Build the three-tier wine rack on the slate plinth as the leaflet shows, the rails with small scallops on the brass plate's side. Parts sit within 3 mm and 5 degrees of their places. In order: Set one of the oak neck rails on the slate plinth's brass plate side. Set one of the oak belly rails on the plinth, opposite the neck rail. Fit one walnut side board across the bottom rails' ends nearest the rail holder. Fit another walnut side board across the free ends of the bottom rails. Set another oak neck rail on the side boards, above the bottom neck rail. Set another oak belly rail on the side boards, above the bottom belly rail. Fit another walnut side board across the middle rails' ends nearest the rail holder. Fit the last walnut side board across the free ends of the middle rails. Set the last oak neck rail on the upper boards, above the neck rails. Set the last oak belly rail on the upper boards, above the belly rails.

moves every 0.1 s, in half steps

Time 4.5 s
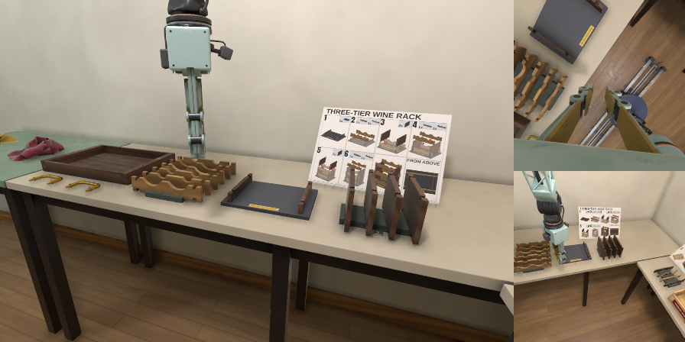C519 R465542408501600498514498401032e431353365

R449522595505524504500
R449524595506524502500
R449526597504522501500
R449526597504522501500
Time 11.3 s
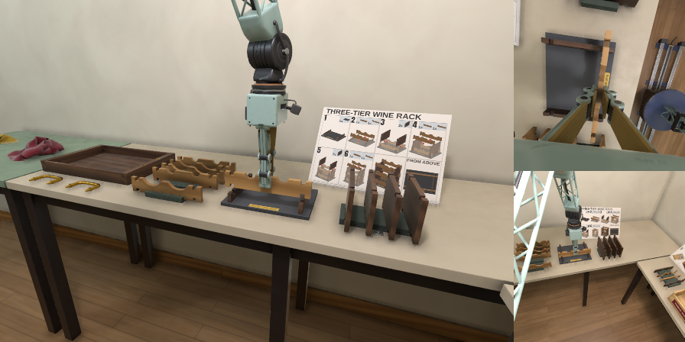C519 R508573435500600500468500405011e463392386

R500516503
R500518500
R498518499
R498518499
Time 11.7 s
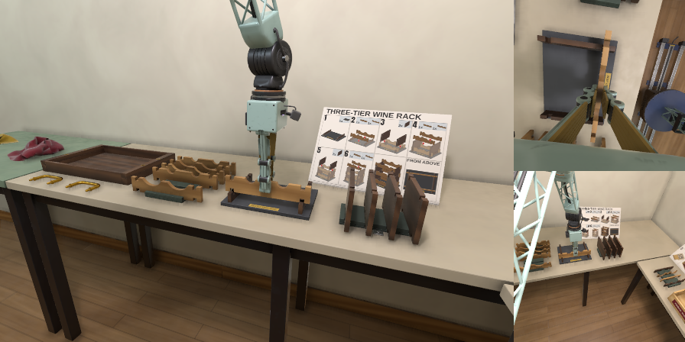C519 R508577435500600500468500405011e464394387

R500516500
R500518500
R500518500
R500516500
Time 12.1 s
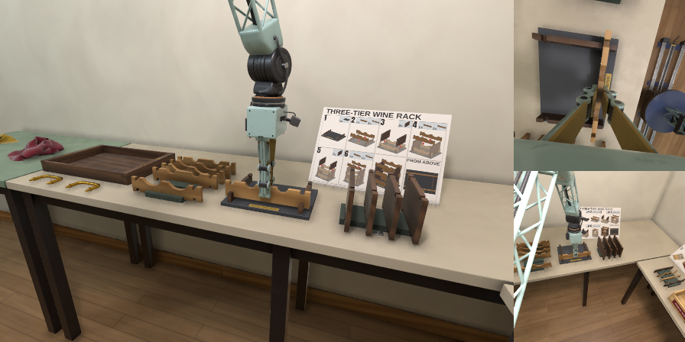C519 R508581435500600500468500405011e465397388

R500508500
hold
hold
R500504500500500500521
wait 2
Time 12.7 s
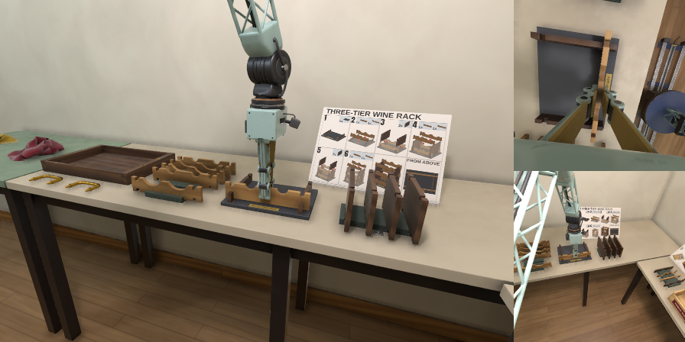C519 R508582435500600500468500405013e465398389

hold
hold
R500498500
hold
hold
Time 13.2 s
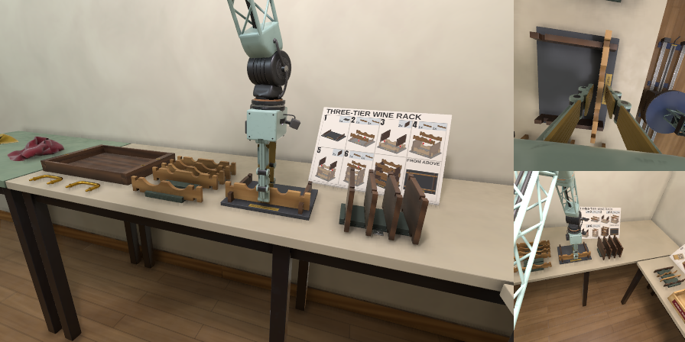C519 R508583435500600500468500405032e465398389

R500476500
R500452500
R496426502
R494414508
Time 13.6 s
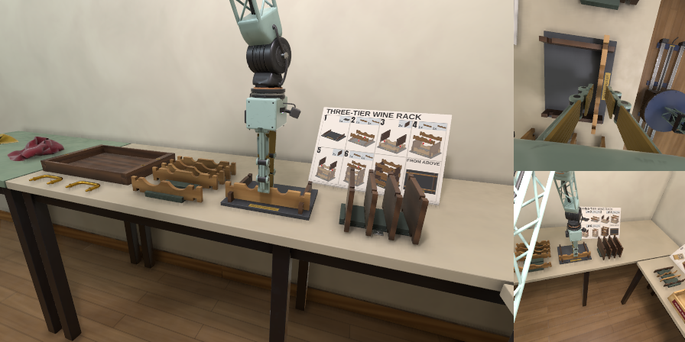C519 R508573436501600500468501405032e462391386

R482404514
R470402525
R452416539
R438434550
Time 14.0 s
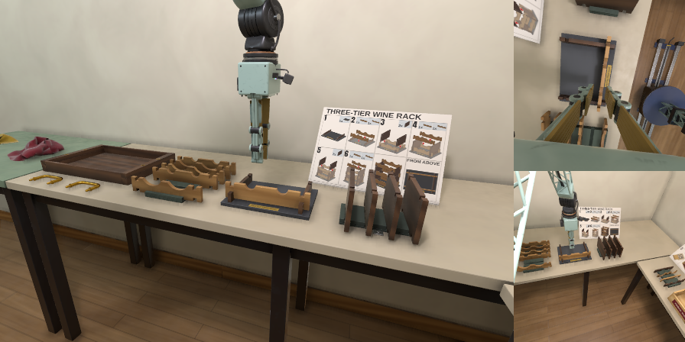C519 R501552441501600501468501405032e452378382

R425456560
R418476566
R415492566
R416504569
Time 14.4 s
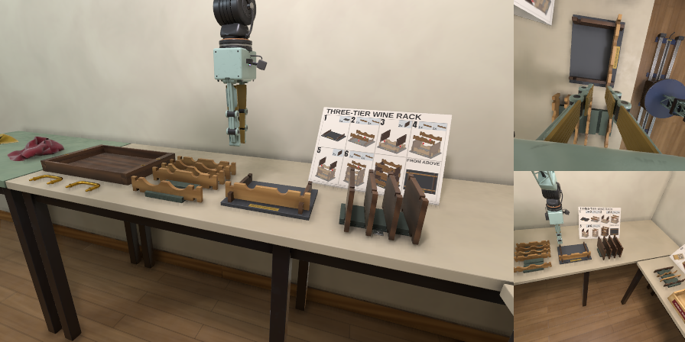C519 R486546453501600500468500405032e439374388

R414514567
R415520566
R418526566
R419532564
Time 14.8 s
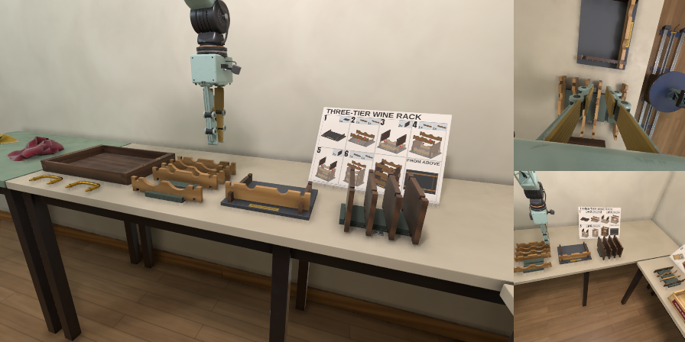C519 R465550469501600499468499405032e428379398

R421540562
R422544561503500502500
R428550556
R439554549
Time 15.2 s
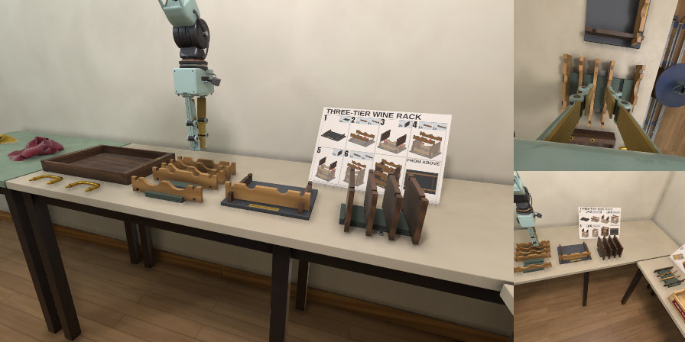C519 R450558481501600499468499405032e419388409

R453556537
R470554525
R486544512
R498532503
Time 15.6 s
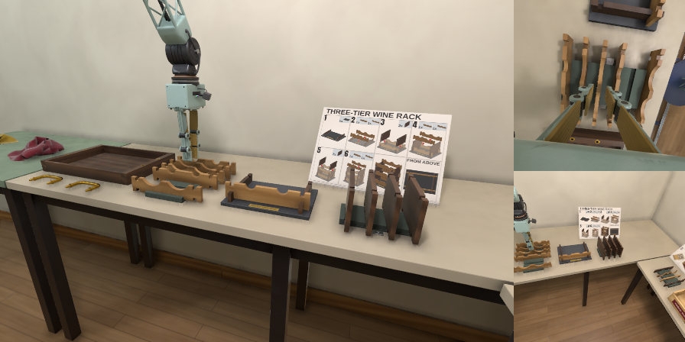C519 R441569488501600499468499405032e416396417

R500516500
hold
hold
hold
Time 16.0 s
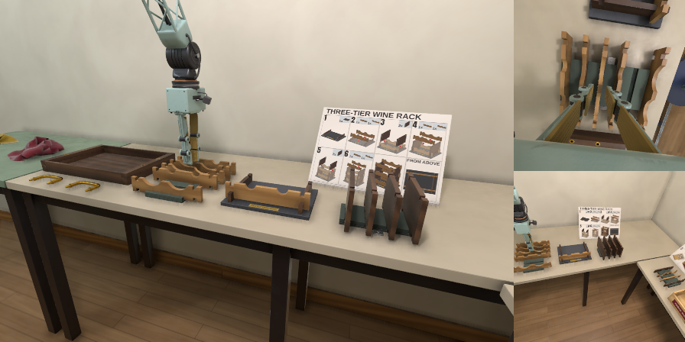C519 R441572489500600500468500405032e416397417

R501520498
R501540498
R500552500
R500548500
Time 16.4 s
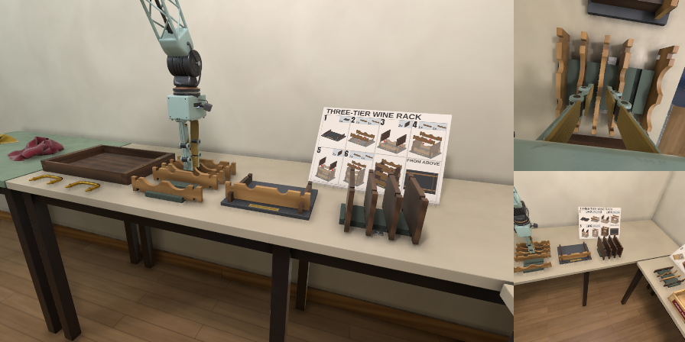C519 R441580489500600500468500405032e417402420

R500534500
R500520500
hold
hold
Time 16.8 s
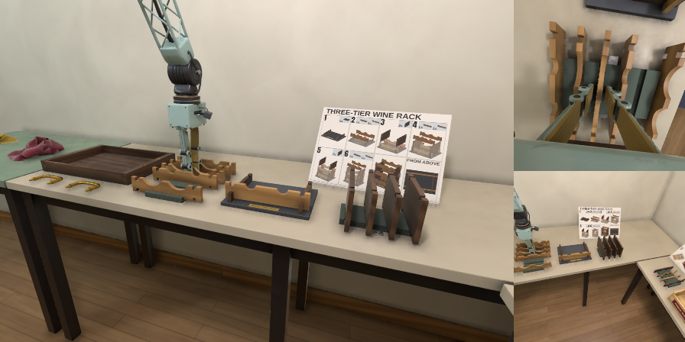C519 R441585489500600500468500405032e418406421

R500500500
R500500500500500500468
hold
hold
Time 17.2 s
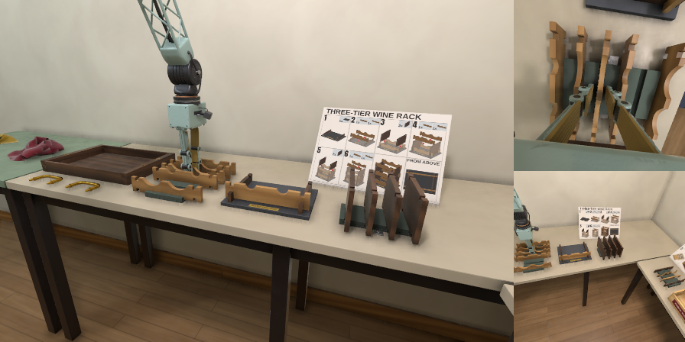C519 R441585489500600500468500405029e418406421

hold
hold
hold
hold
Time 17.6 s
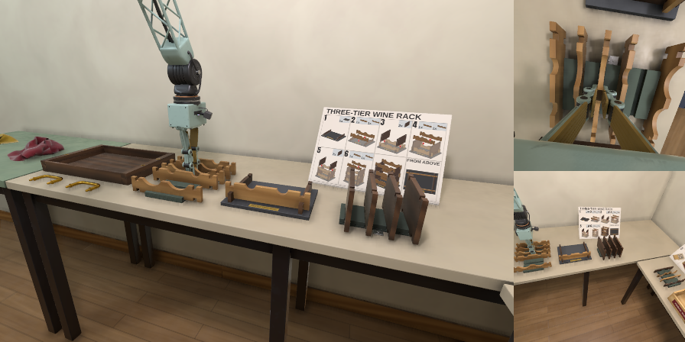C519 R441585489500600500468500405011e418406421

hold
R500484500
R503464500
R517448495
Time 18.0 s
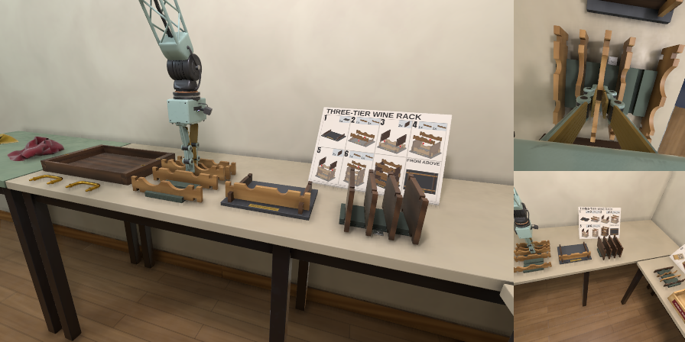C519 R441580488500600500468501405011e417403420

R537444491
R564450484
R584460480
R593470476
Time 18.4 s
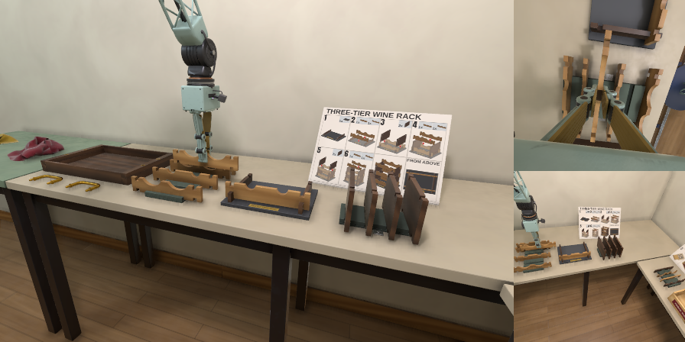C519 R456570485499600500468500405011e424397414

R594474477
R594476477
R595480476
R598482475
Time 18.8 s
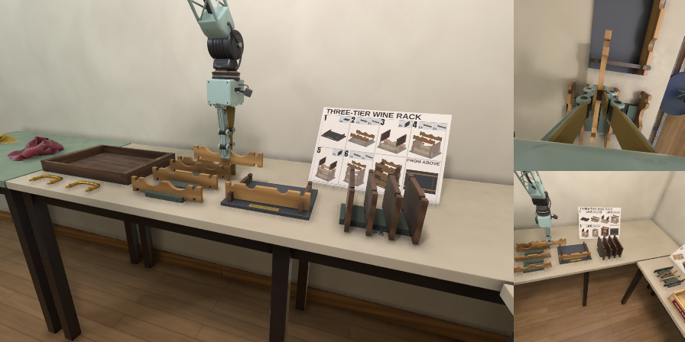C519 R477565479499600500468500405011e437396407

R598486475
R597490477
R598492475
R598496475
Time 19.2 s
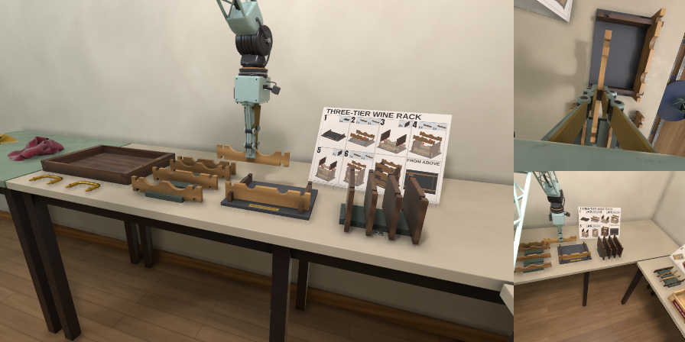C519 R496563474499600500468499405011e449399402

R595502476
R586514478
R573526481
R550536488
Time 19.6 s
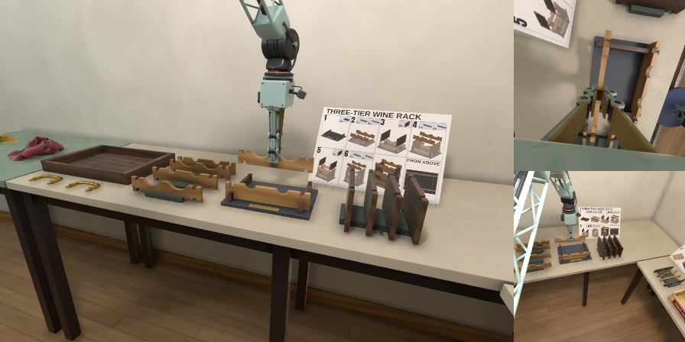C519 R517566469498600500468499405011e460406398

R528540494
R510534497
R500522500
R497510500
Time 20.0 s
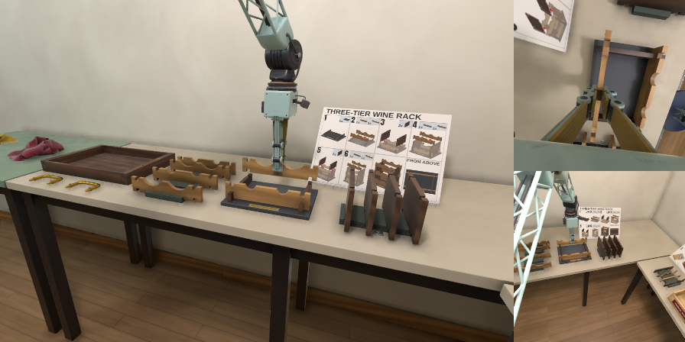C519 R519573469500600500468500405011e463411399

hold
hold
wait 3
R500506500
R498512499
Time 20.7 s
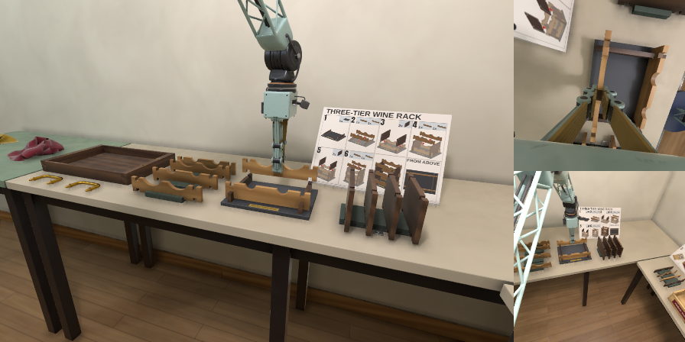C519 R519573469500600500468500405011e463411399

R498516499
R500516500
R500516500
R500518500
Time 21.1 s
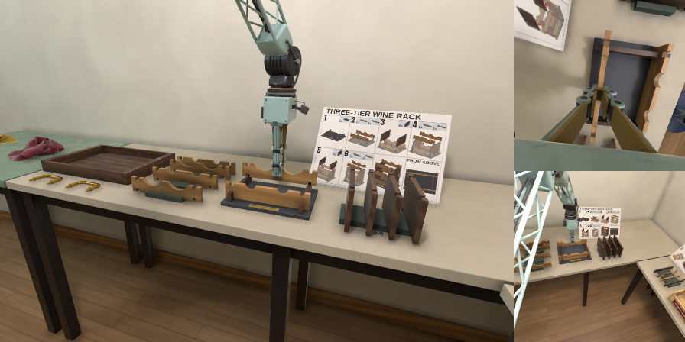C519 R519577469500600500468500405011e464414400

R500518500
R500518500
R500518500
R500516500
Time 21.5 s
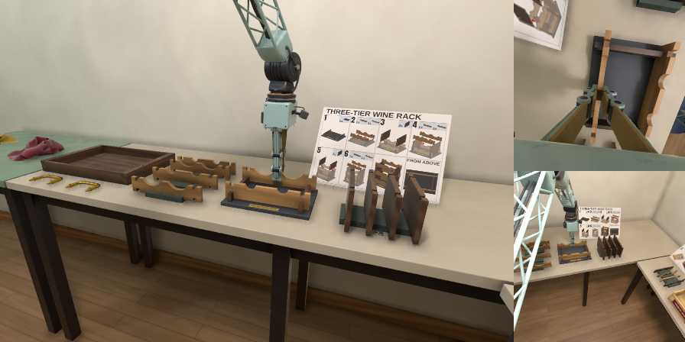C519 R519581469500600500468500405011e465416401

hold
hold
R500504500500500500521
hold
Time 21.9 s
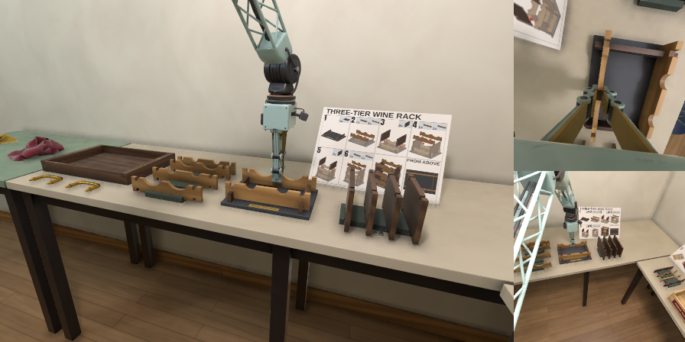C519 R519582469500600500468500405011e465417401

hold
hold
hold
hold
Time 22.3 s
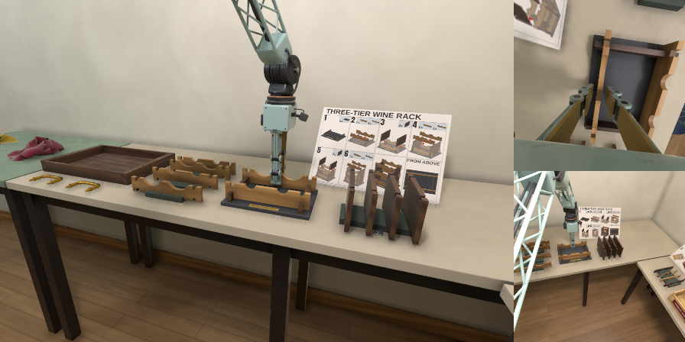C519 R519583469500600500468500405032e465417402

hold
hold
R500478500
R500454500500498500500
R501428498500488500500
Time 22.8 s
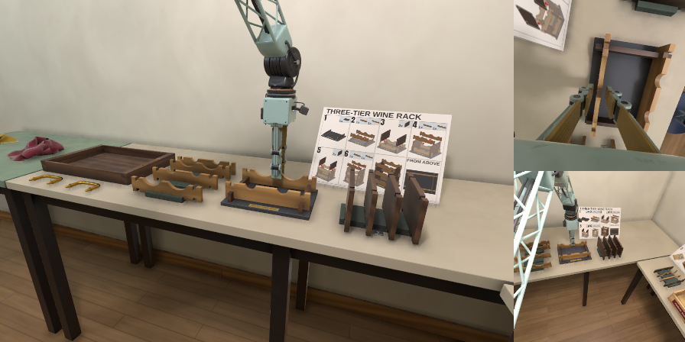C519 R519576468500600500470500405032e464413400

R502420497500478500500
R508414493499470502500
R513414487499466502500
R521422483499466502500
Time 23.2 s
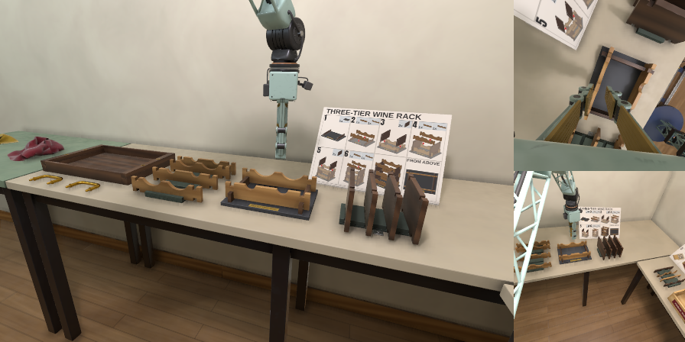C519 R521557466501600501492501400032e461401395

R524428478499466502500
R529438472499464502500
R533446467497464500500
R538452464497466500500
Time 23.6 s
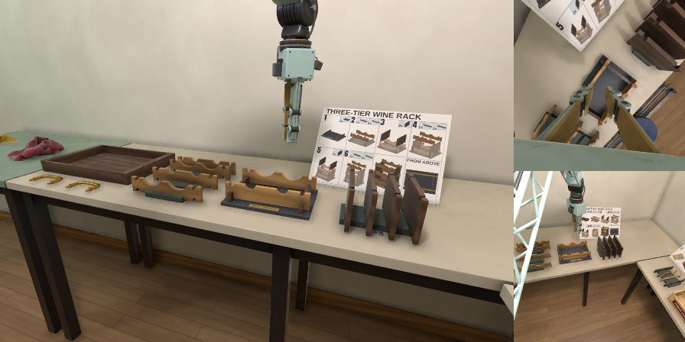C519 R528543460500600501520500402032e462393388

R542460462499466502500
R543470458499464502500
R546476455500464500500
R547482453498466499500
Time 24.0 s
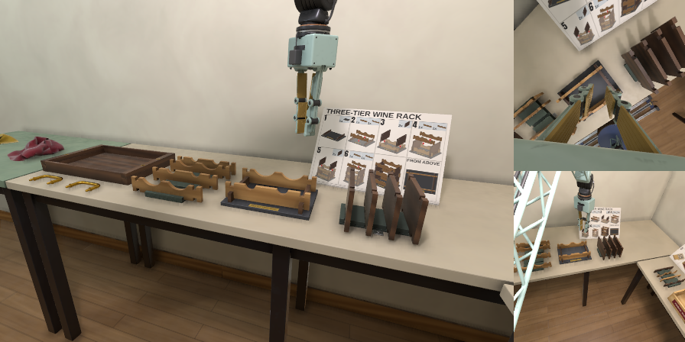C519 R538537450500600501546501411032e466390380

R548488451498466499500
R550494453498466499500
R551500451498466499500
R551506451498464499500
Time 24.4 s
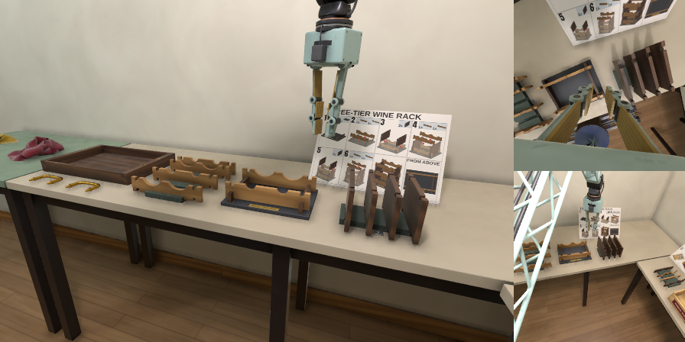C519 R547536441500600500565501424032e472389374

R553514452500464500500
R551520451500466500500
R552530449498466499500
R547544453500466497500
